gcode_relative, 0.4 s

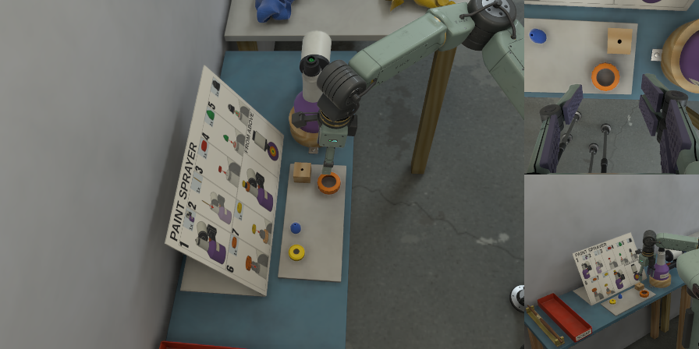R 704 119 133, 12 3 -99, 44 -90 3, 68. Base. Camera 380 692 1143, 36 -39 -85, -85 -52 -12

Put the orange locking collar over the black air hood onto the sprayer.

G91 G1 X-4.9 Y4.0 Z-51.2 A-1.4 B5.4 C3.0 S67.7
